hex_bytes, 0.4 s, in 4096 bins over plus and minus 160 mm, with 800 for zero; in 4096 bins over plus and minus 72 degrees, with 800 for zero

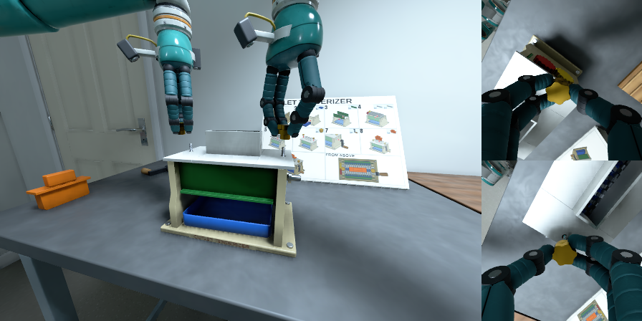R 73 9 258, 0 100 -1, -38 1 93, 14, tips 0 -16 144, 12 15 146, -12 15 146. L -114 8 319, 0 100 0, -33 0 94, 11, tips 0 14 144, 12 -17 146, -12 -12 146. Base. Head 29 14. Camera 187, 0 24 97, 100 0 0

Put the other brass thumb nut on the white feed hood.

800800800800800800FFF8007FF80D8008008008007F27F277F7418057F77F97CCFFF800800800800800800800800800800800800800800
